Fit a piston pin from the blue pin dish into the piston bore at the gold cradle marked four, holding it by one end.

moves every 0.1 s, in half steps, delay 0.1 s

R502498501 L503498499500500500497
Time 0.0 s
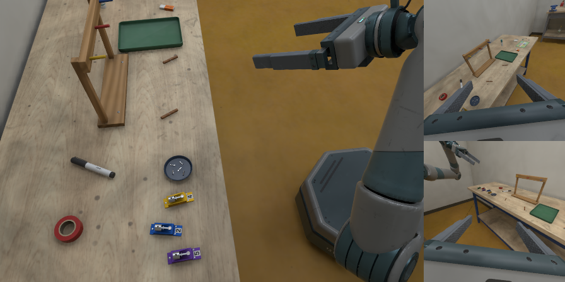C556 R583624507447538424422513561128e689643548 L532591370435553554567505574128e566620280

L496510492500498500500
L485528480500496500493
L471556467501492498500
L455582452499488496494e527616521
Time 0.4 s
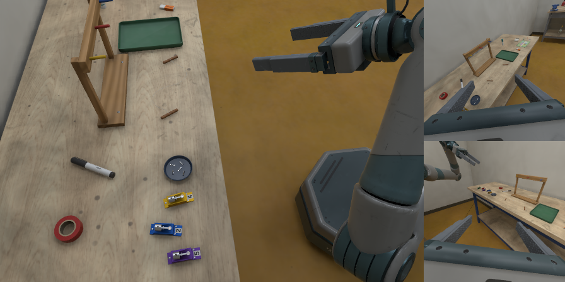C556 R583624507447539424422513561128e689643548 L530593368435553554566505575118e566623281

L445602442499484496500e550626514
L440612438499482496492e574616499
R504498499 L438616438499482496500e583608496
L438618440497480495492e582600501
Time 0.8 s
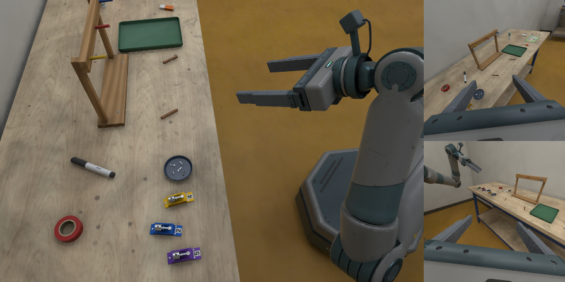C556 R582624507447539424422513561128e689643548 L521609360432555549560503580104e573642283

L436618443497480495500e574594512
L437622448497480495492
L438622452500478494500
L436624458500478494497
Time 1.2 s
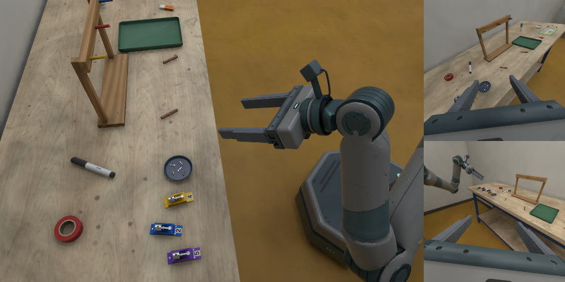C556 R583624507447539424422513561128e689643548 L510628352430558541552502585088e585657284

L436626464500476494500
L436626471498474493500
L442620479498474493500
L447610487497476495500
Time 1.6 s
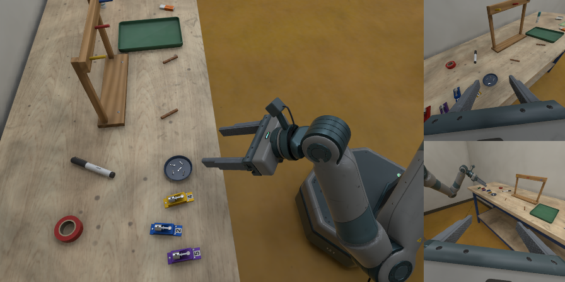C556 R583624507447539424422513561128e689643548 L500649346427561532541500591085e594669288

L459590495499480496500
L468566500499484497500
L480540502
hold
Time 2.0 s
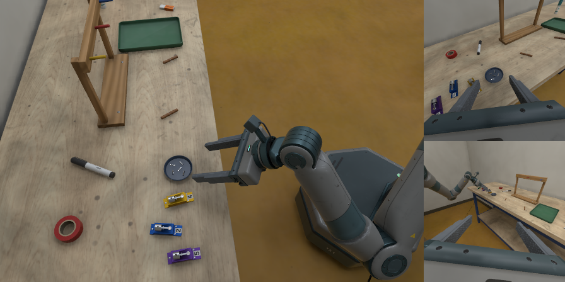C556 R583624507447539424422513561128e689643548 L493663345426563524531500595085e597675293

L497506501500498500500
hold
L502498501
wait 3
L504496499
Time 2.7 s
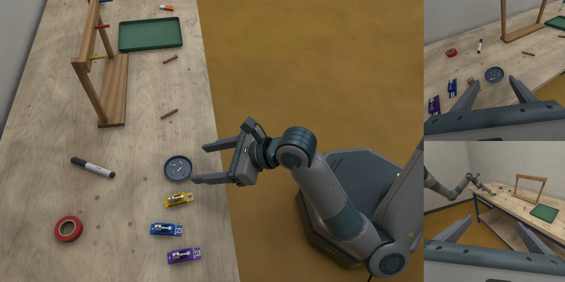C556 R583624507447539424422513561128e689643548 L492665345426563523529500596085e598676294

L504494499
hold
hold
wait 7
L492500506500506500471
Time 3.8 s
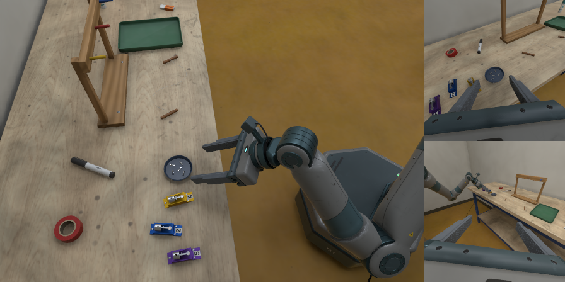C556 R583624507447539424422513561128e689643548 L492665345426563523529500596085e597676294

L479502512500514500500
L466506520500526500500
L456510524500534500500
L456512526500538500500
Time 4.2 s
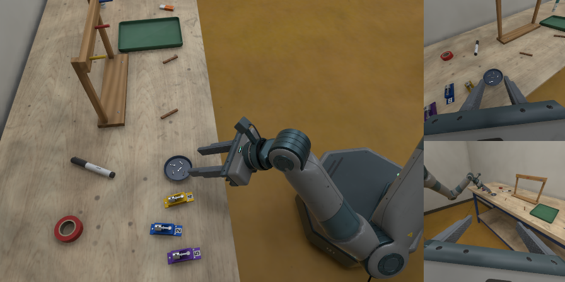C556 R583624507447539424422513561128e689643548 L489665347428563529537500593056e596674294

L458514524500540500500
L465516522502542501500
L470518520502540501500
L478518516501538503500
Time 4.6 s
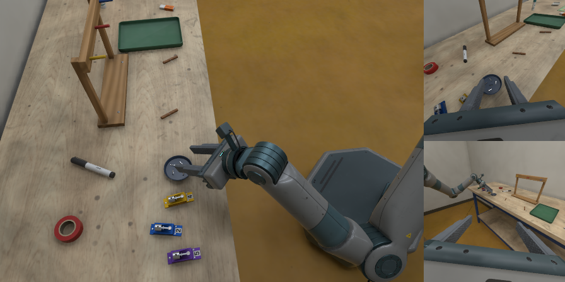C556 R583624507447539424422513561128e689643548 L482668351437564544557500582056e591669291

L485516514501532503500
L492512510499526502500
L496508507500518500500
hold
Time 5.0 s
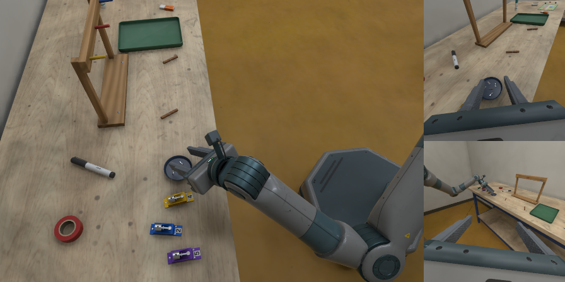C556 R583624507447539424422513561128e690643548 L479671354445563555570500571056e588666290

hold
hold
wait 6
L502498501500500500460
L502498501500500500460
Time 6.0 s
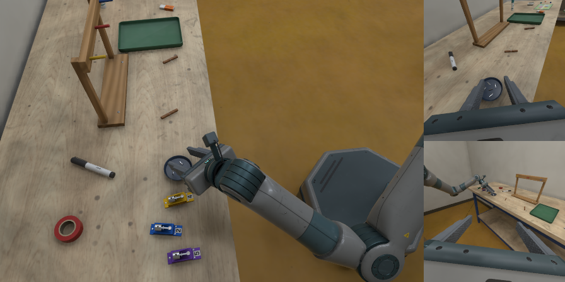C556 R583624507447539424422513561128e689643548 L479672354447563556572500569056e587665290

L502498501500500500460
L504496499500500500483
hold
hold
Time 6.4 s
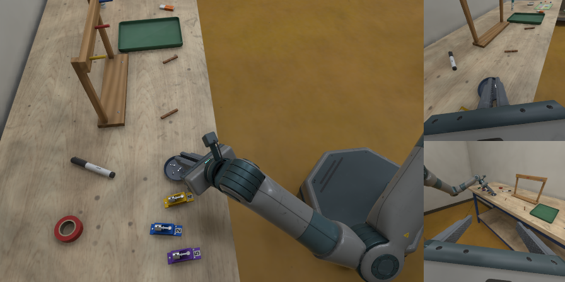C556 R583624507447539424422513561128e689643548 L479672354447563556572500569008e587665290

L502498501
L499506504
L495516509
L495522509
L498522506
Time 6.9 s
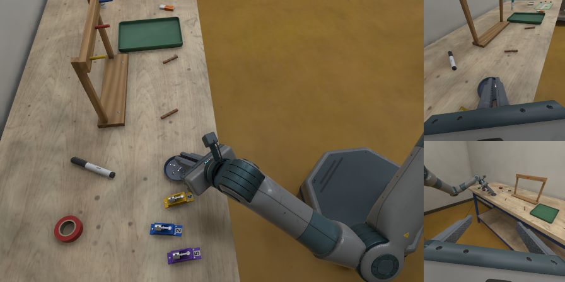C556 R583624507447539424422513561128e689643548 L478673354447563556572500569008e587665290

L499518502
L502516501
L502512501
L504510501
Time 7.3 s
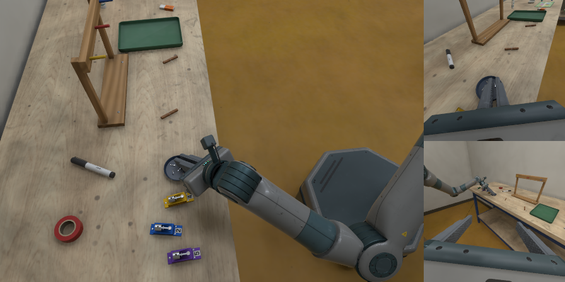C556 R583624507447539424422513561128e689643548 L478677355447563556572500569008e588667291

L503506499
L504506499
hold
L502506501500500500500
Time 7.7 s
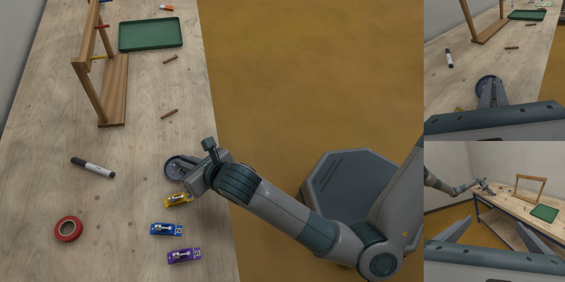C556 R583624507447539424422513561128e689643548 L478678355446563556572500569008e588667291

L502506501
hold
hold
L503502499
L503500499498500499492
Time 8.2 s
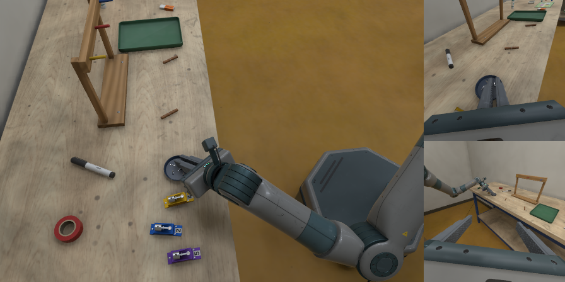C556 R583624507447538424422513561128e689643548 L478678355446562557572500569008e589668291

hold
hold
hold
L504498499
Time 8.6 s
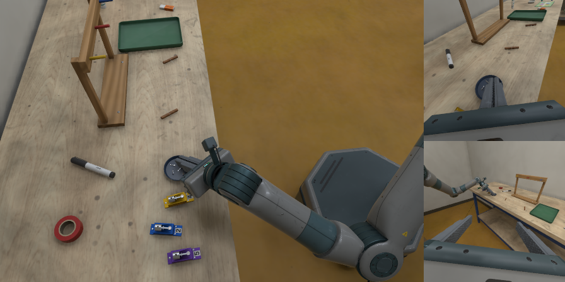C556 R583624507447539424422513561128e689643548 L478678355446563556572500569003e588667291

L504490499
L504478499
L502468501492498506500
L502462501483496513500
L503460499470492520500
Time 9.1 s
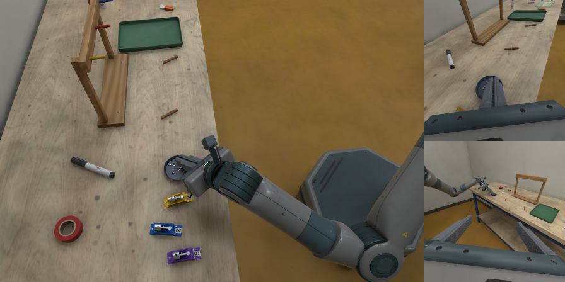C556 R582624507447539424422513561128e689643548 L478676355446563556572501569003e588666290

L503458497463490524500
L502458492459490522500
L503462490455490521500
L502468486454492519500
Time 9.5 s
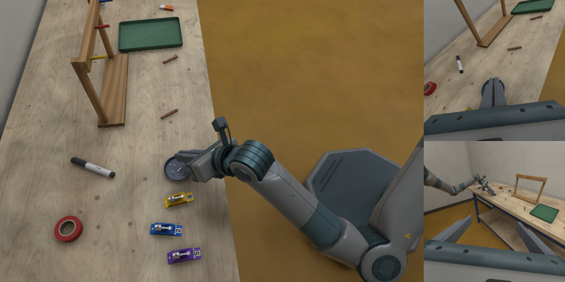C556 R583624507447539424422513561128e689643548 L478670354436565541568522570003e587663288

L501474484451492515500
L501480479450492511500
L501484477449490507500
L499488477451490503500e448442498
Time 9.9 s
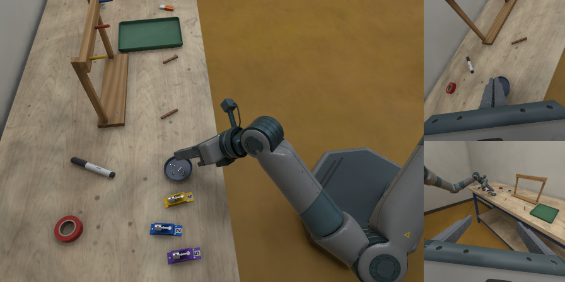C556 R583624507447539424422513561128e689643548 L478666352428567521561546564003e583657286

L500492475450490498500e442438502
L499496472449492494500
L500498468451492490500
L499498466452492486500
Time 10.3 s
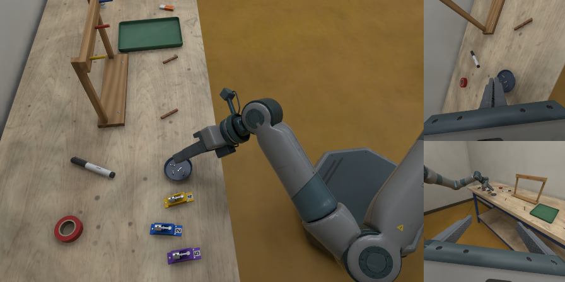C556 R583624507447539424422513561128e690643548 L477665348427569498558563552003e574647286

L499498466452494484500e437432519
L499498464454494479500e436426523
L499498464455494477500e438432530
L498498461457494471500e442446536
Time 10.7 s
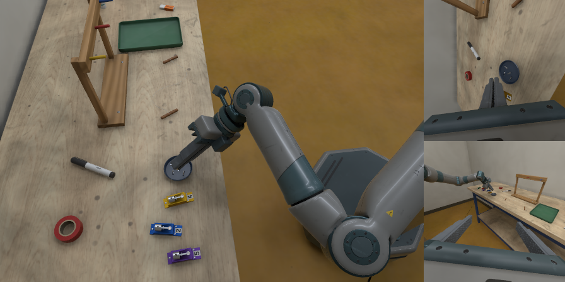C556 R583624507447539424422513561128e690643548 L476665343433571477561570536003e565636288

L500498462460494468500e446462543
L499498464463494465500e448472548
L499498466466494464500e452478552
L498500468469494460500e453478552
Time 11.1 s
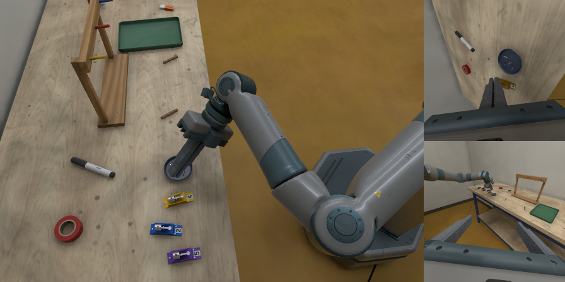C556 R583624507447539424422513561128e689643548 L475666337446573458571566523003e556628294

L500502468471496459500e455478553
L499502470474496456500e455476555
L499502472479496453500e457472553
L499504477484496453500e455458555
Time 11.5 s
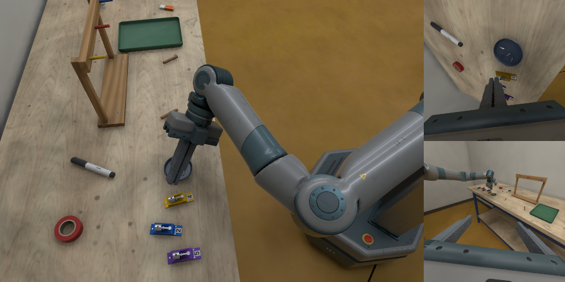C556 R583624507447539424422513561128e690643548 L475666332464575444584552515003e550624301

L500502481488496452500e457448553
L501502484493498451500e460442552
L502500488497498451500e460446558
L502500492500498454500e464456560
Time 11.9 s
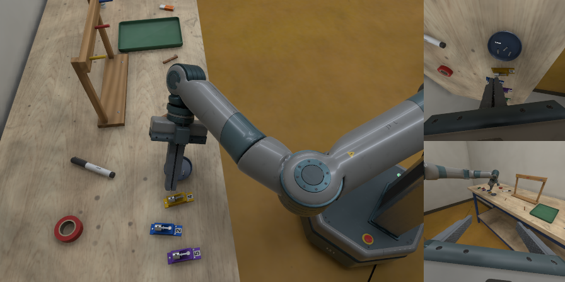C556 R582624507447539424422513561128e690643548 L474668329485576437595529513003e543617309

L502498494503498459500e469464557
L503496499504500470500
L503496499505500478500
hold
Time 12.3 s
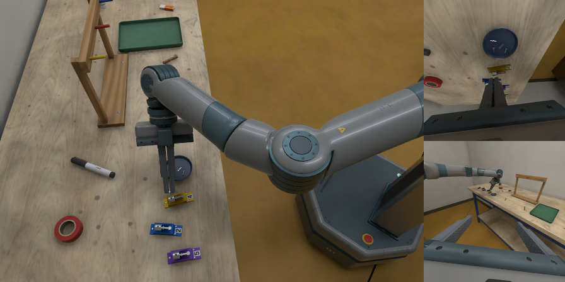C556 R582624507447539424422513561128e690643548 L474668327505578437599505514003e538610318

hold
hold
hold
hold
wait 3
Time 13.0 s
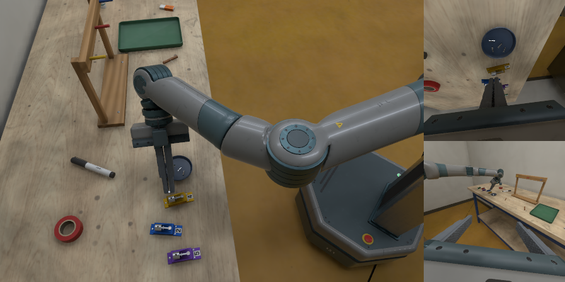C556 R583624507447539424422513561128e690643548 L474668327509578438599500514003e538610319

hold
L504506501
L504516499
L504524499
L504526499
L502522501
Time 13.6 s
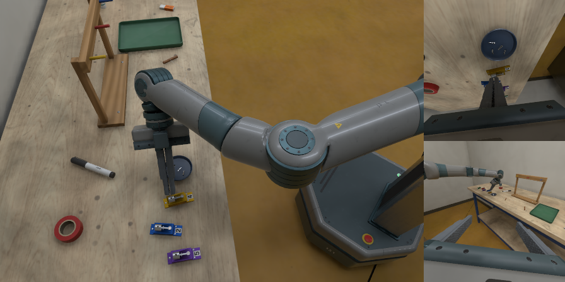C556 R583624507447539424422513561128e690643548 L474671327509578438599500514003e538610319

L502518501
L502512501
L504508501
L504504501
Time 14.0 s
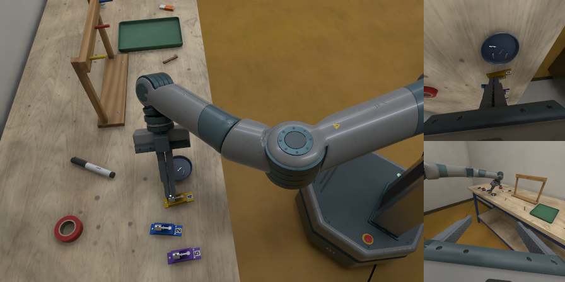C556 R583624507447539424422513561128e690643548 L474674327509578438599500514003e538612320

L504502501
hold
hold
L502498501
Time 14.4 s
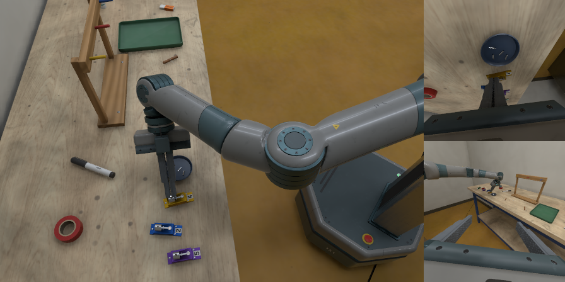C556 R583624507447539424422513561128e690643548 L474675327509578438599500514003e538612320

hold
hold
hold
hold
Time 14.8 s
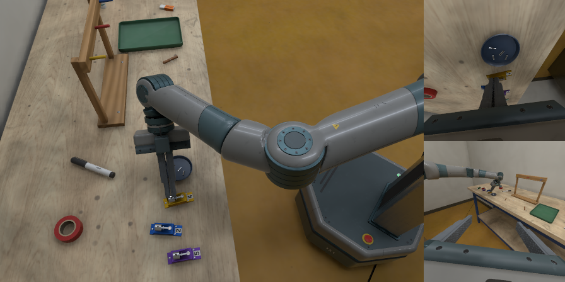C556 R583624507447539424422513561128e690643548 L474675327509578438599500514003e538612320

L503496499500500500511
hold
hold
hold
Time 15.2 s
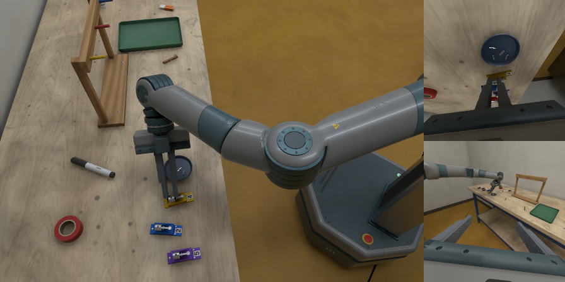C556 R583624507447539424422513561128e690643548 L474675327509578438599500514014e538612320

L504496501500500500526
L504488501
L503478503
L501458509e492476512
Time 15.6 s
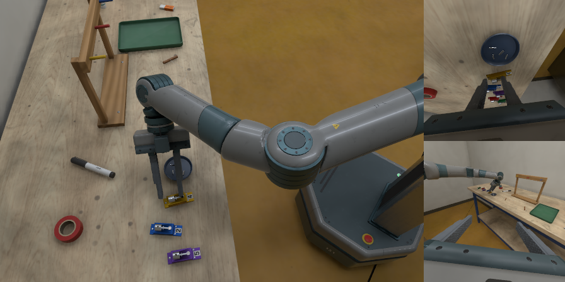C556 R583624507447539424422513561128e690643548 L474674327509578438599500514040e538612320

L501440517e491460514
L498426531e485448527
L496424543e481444538
Re496500499 L495432547e481444544
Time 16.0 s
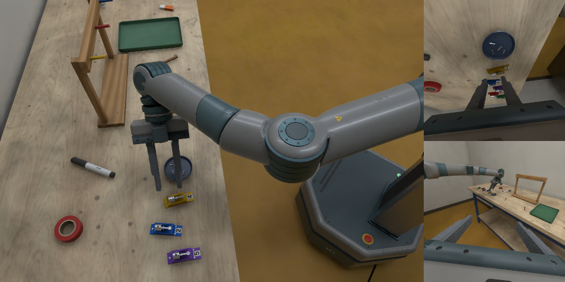C556 R583624507447539424422513561128e690643548 L473666330509578438599500514040e537607321

L496444545e482452542
L498464531e489470534
Le493486523
hold
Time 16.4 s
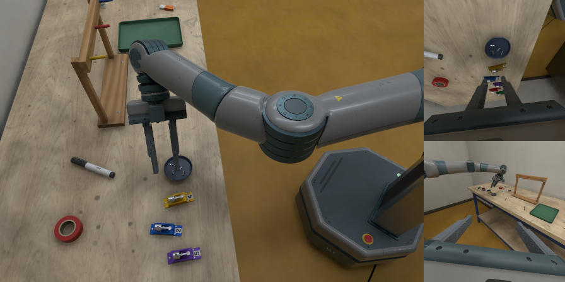C556 R583624507447539424422513561128e690643548 L473658337509578438599500514040e535599326

hold
hold
hold
hold
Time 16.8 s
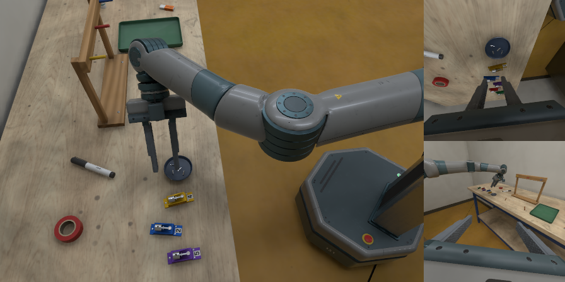C556 R583624507447539424422513561128e690643548 L472658337509578438599500514040e534599327

hold
L504498501
hold
hold
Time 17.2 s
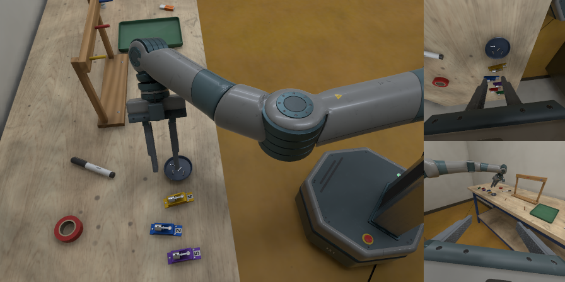C556 R583624507447539424422513561128e690643548 L473658337509578438599500514040e534599327

L504496501
done
